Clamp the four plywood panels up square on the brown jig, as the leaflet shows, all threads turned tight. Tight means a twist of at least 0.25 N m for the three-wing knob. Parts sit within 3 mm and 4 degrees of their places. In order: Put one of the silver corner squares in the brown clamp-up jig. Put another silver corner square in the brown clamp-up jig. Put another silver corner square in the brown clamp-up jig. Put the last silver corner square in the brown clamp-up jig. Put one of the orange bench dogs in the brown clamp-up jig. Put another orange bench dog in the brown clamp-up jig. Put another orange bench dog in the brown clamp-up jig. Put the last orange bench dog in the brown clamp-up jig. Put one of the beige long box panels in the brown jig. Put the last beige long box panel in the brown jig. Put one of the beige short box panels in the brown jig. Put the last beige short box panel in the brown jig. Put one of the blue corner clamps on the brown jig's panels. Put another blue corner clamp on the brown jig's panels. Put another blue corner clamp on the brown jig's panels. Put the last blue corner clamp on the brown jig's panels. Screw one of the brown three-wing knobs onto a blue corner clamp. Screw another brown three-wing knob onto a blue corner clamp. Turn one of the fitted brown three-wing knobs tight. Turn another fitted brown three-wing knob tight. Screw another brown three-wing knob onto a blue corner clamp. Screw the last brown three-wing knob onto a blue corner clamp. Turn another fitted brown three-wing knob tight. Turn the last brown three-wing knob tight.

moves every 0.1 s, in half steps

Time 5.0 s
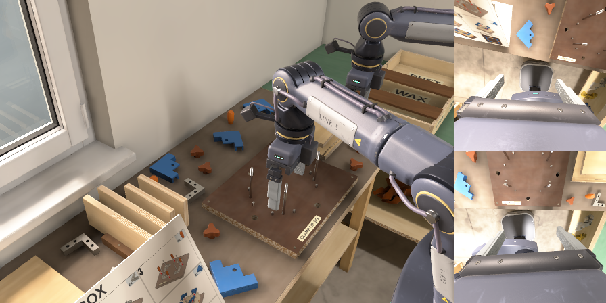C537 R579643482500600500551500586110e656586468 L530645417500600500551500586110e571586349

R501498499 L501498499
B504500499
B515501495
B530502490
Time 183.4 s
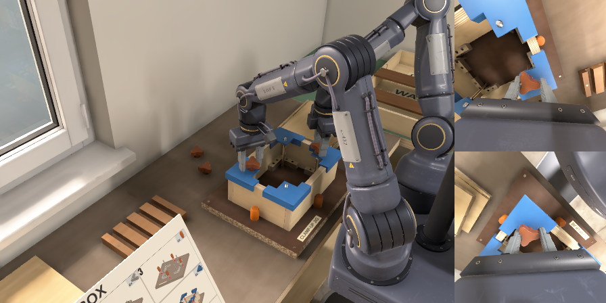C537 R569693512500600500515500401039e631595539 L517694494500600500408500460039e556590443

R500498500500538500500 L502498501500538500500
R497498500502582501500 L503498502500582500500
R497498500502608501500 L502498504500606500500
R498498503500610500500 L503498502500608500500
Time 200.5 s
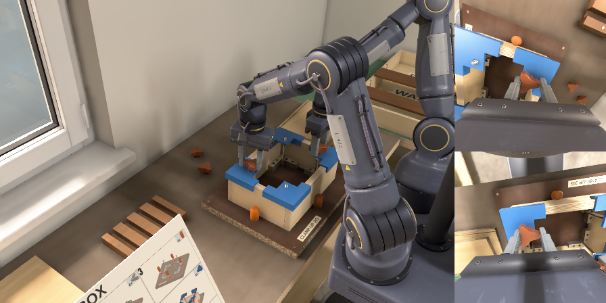C537 R568694513500600500429500430039e630592534 L518694495500600501413500549039e552590441

R499500504502608501500 L506498502500610500500
R501500506502610501500 L507498500500610500500
R502500507503612500500 L507498500500612500500
R504500505501610498500 L508498499500612500500
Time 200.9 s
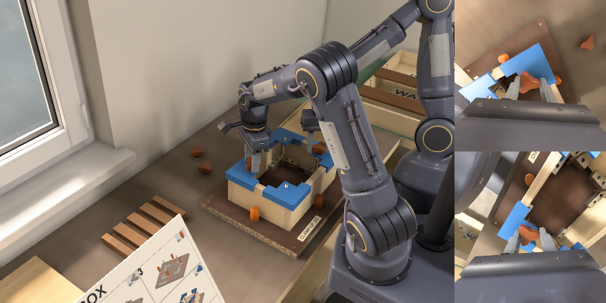C537 R568694514500600499400500505039e630590530 L519694496500600500478500598039e547591437

R505500506501610498500 L508498499500612500500
R506500505501610498500 L507498498500610500500
R508500503501610498500 L507498498500608500500
R508500503501612498500 L505498496500610500500
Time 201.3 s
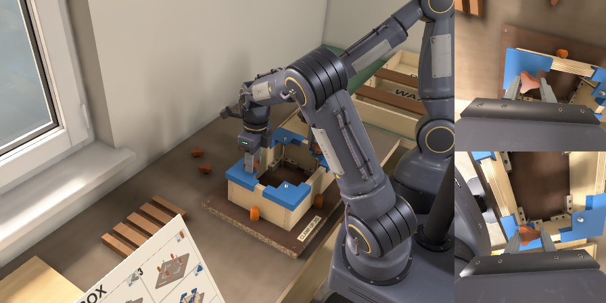C537 R568694515500600500438500578039e630588526 L520694495500600500559500581039e542593433

R509500501501610498500 L505498496500610500500
R509500501501608498500 L505498496500608500500
R510500500501610498500 L504498495500610500500
R510500497501608498500 L504498495500610500500
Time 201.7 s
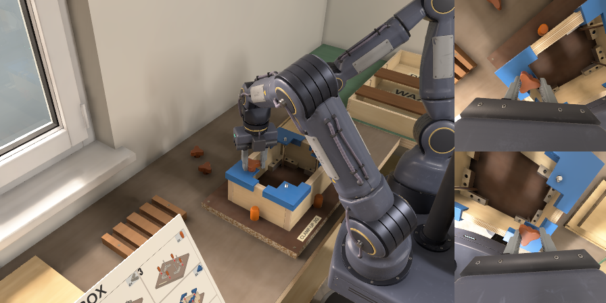C537 R569694515499600500515500599039e630586523 L520694494500600500599500512039e537595429

R510500497500610497500 L504498495500610500500
R508500496500612497500 L501498496500612500500
R508500496500610500500 L501498496500612500500
R506500495500610500500 L500498497500610500500
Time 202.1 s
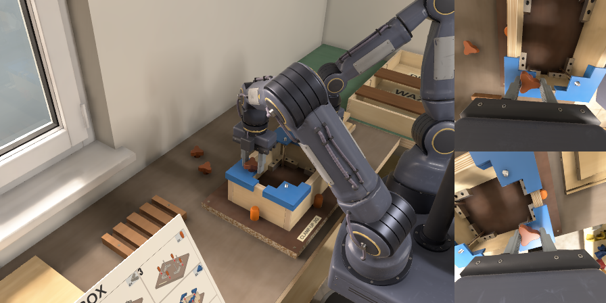C537 R570694514500600500584500554039e631585519 L519694493500600500574500433039e532597426

R505500494500612500500 L500498497500612500500
R505500494500608500500 L500498500500610500500
R503500492500608500500 L500498500500610500500
R502500494500610500500 L500498500500610500500
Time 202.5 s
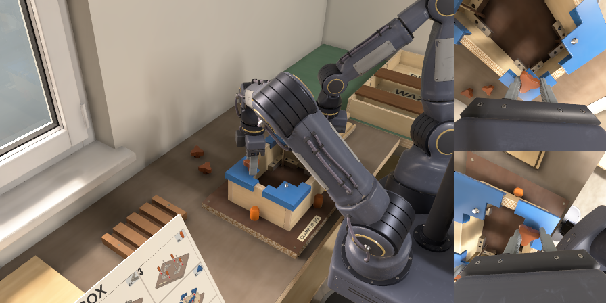C537 R570694513500600500597500475039e630584515 L518694493500600500500500400039e527601424

R500500493500610500500 L500498500500610500500
R499500494500610500500 L500498503500610500500
R498500496500610500500 L500498503500610500500
R498500496500608500500 L502498504500610500500e470528493
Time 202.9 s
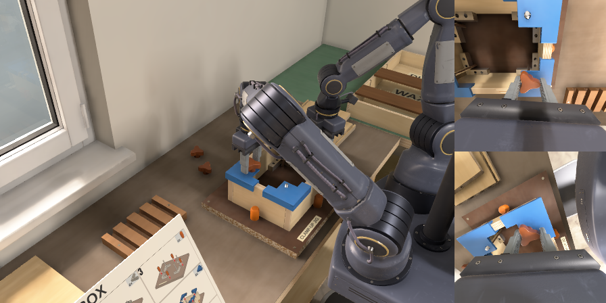C537 R570694513500600500545500411039e628583510 L517694494500600500426500433039e522605422

R497500498500592500500 L503498502500592500500
R498498499500548500500 L503498502500548500500
R501498498500514500500
L503498500500502500500
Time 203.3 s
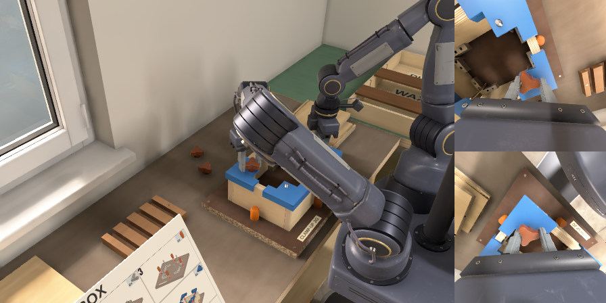C537 R569694513500600500515500401039e627582507 L517694494500600500408500461039e519608421

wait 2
R501498498500500500529 L503498500500498500529
hold
L503498500500500500500
hold
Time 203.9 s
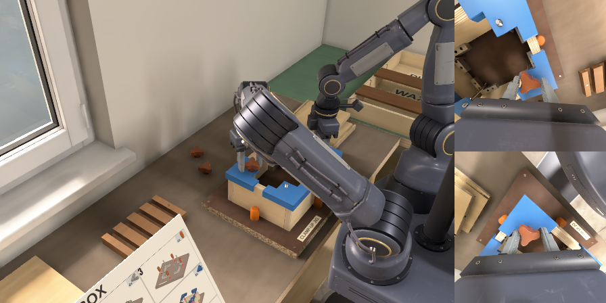C537 R569694512500600500515500401045e627582507 L517694494500600500408500460044e519608421

hold
hold
R503500500500482500500 L501500498500482500500
R504500501500442500500 L502500497500442500500
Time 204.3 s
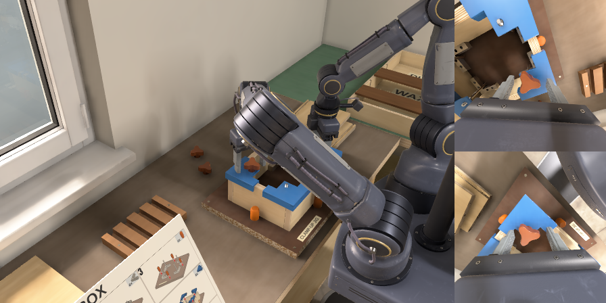C537 R569694512500600500520500402068e627583508 L517694494500600500410500456068e519608421

R506500502500408500500 L504498495500408500500
R506498502500396500500 L505498494500396500500
R506498502500394500500 L505498496500392500500
R505498504500396500500 L505498496500396500500
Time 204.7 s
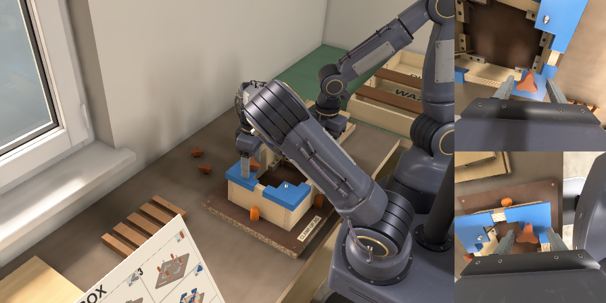C537 R570694513500600500581500442068e629583512 L518695493500600500465500406068e524603422

R502500504500396500500 L505498496500396500500
R502500504500394500500 L507498498500394500500
R502498504498394499500 L506498499500394500500
R500498503500396500500 L506498499500396500500
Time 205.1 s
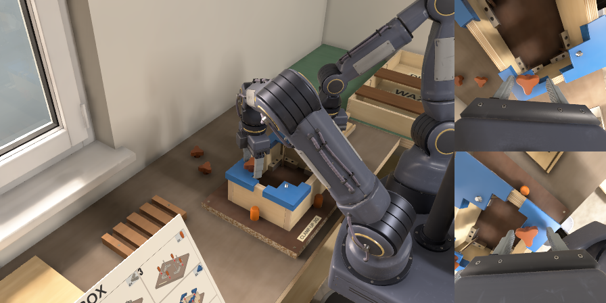C537 R570694514500600500598500517068e630584517 L519694493500600500542500409068e529599424

R499498502500394500500 L506500499500392500500
R500500503500396500500 L507500500500396500500
R500500503500394500500 L506498502500394500500
R499498502500396500500 L505498504500394500500
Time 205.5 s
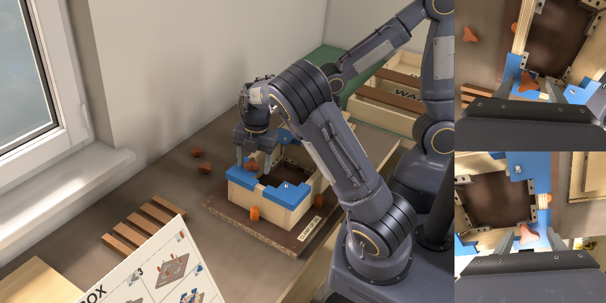C537 R570694515500600500563500578068e630585520 L520695493500600500591500460068e534596427

R497498500500396500500 L502498504500394500500
R497500500500394500500 L502498504500394500500
R497500498500396500500 L502498504500396500500e515496513
R497498498500394500500 L500500503500394500500
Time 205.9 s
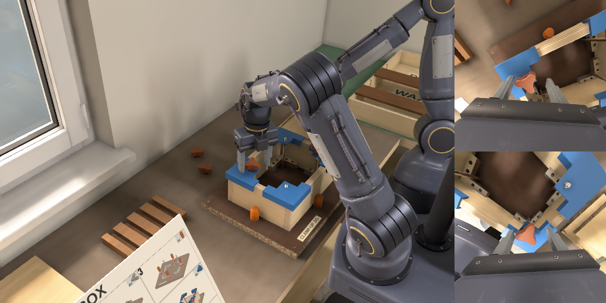C537 R569694515500600500478500598068e630587524 L520694495500600500588500547068e539594431

R497498498500394500500 L499500502500394500500
R498500496500394500500 L500498503500394500500
R498500496500404500500 L499498502500404500500
R500498497500428500500 L499498502500428500500
